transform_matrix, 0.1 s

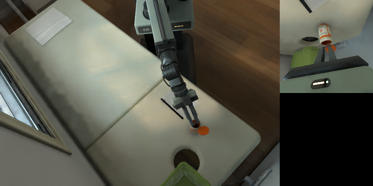R 744 186 111, 67 35 -65, -46 89 -1, 16. Camera 1094 147 1081, -46 -20 -87, -5 98 -20
matrix: -0.575 -0.463 0.675 0.744 -0.305 0.886 0.349 0.186 -0.759 -0.005 -0.651 0.111; gripper: 0.016

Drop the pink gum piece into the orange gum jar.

matrix: -0.582 -0.469 0.664 0.740 -0.310 0.883 0.352 0.196 -0.752 -0.001 -0.659 0.108; gripper: 0.014
